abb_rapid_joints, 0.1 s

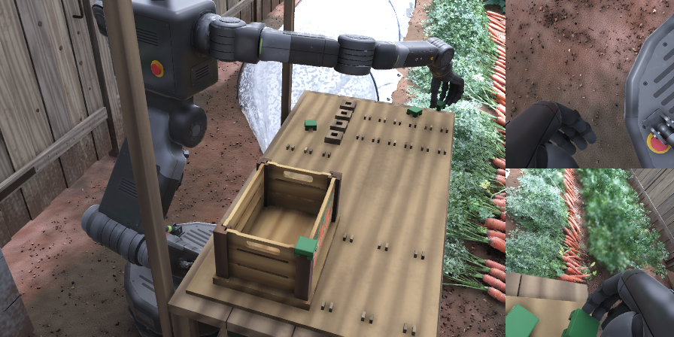R joints 84 70 -96 47 104 -43 -13, 518 -674 937, 0 0 -100, 97 -25 0, 31, tips 15 24 124, 21 70 125, 4 71 125, -12 64 121, -28 67 109. L joints 23 20 -98 34 66 -25 29, 171 250 411, -65 5 -76, -76 8 65, 42, tips 15 -18 125, 21 -75 125, 4 -75 125, -12 -76 122, -27 -78 109. Torso joints 325. Base. Camera -979 -1003 1672, 67 47 -57, 57 -82 -1
T_ROB_R: MoveAbsJ [84.3,69.6,-95.8,46.5,104.4,-43.1,-13.0], vmax, fine, tool0;
T_ROB_R: g_MoveTo 30.9;
T_ROB_R: Set_thumb [14.9,24.4,124.0];
T_ROB_R: Set_index [20.7,69.9,125.4];
T_ROB_R: Set_middle [3.9,70.7,124.9];
T_ROB_R: Set_ring [-12.1,64.2,121.3];
T_ROB_R: Set_little [-27.6,66.6,109.1];
T_ROB_L: MoveAbsJ [22.6,20.0,-97.5,34.1,65.6,-24.5,28.9], vmax, fine, tool0;
T_ROB_L: g_MoveTo 41.7;
T_ROB_L: Set_thumb [15.1,-18.3,124.5];
T_ROB_L: Set_index [21.0,-74.7,125.2];
T_ROB_L: Set_middle [4.1,-75.3,125.3];
T_ROB_L: Set_ring [-12.4,-75.9,121.7];
T_ROB_L: Set_little [-27.3,-77.7,109.0];
Set_torso [324.7];
Set_base [0.0,0.0,0.0];

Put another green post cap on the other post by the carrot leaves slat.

T_ROB_R: MoveAbsJ [89.3,78.8,-99.7,61.9,88.7,-43.2,10.4], vmax, fine, tool0;
T_ROB_R: g_MoveTo 15.9;
T_ROB_R: Set_thumb [16.2,43.3,118.5];
T_ROB_R: Set_index [20.3,56.9,122.3];
T_ROB_R: Set_middle [4.1,65.4,123.4];
T_ROB_R: Set_ring [-12.2,64.8,121.3];
T_ROB_R: Set_little [-27.6,66.4,109.0];
T_ROB_L: MoveAbsJ [22.6,20.0,-97.5,34.1,65.5,-24.5,29.0], vmax, fine, tool0;
T_ROB_L: g_MoveTo 41.5;
T_ROB_L: Set_thumb [14.7,-18.3,124.0];
T_ROB_L: Set_index [20.9,-74.9,125.2];
T_ROB_L: Set_middle [4.1,-75.2,125.4];
T_ROB_L: Set_ring [-12.4,-75.7,121.7];
T_ROB_L: Set_little [-27.0,-77.3,108.9];
